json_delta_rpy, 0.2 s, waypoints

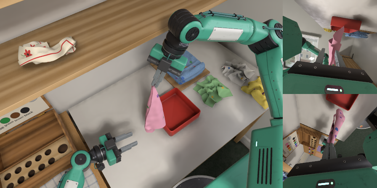R 478 45 417, 4 43 -90, -81 -51 -28, 2. L 443 189 189, -6 -98 -21, 100 -6 0, 34. Base. Camera 134 279 938, 52 -26 -81, -53 -84 -7

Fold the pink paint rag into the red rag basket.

{"right": {"position": {"x": 0.4, "y": -2.1, "z": -0.6}, "rotation": {"roll": 2.5, "pitch": 3.0, "yaw": -1.9}, "grip": 0.00}, "left": {"position": {"x": 7.7, "y": 12.9, "z": 0.4}}}
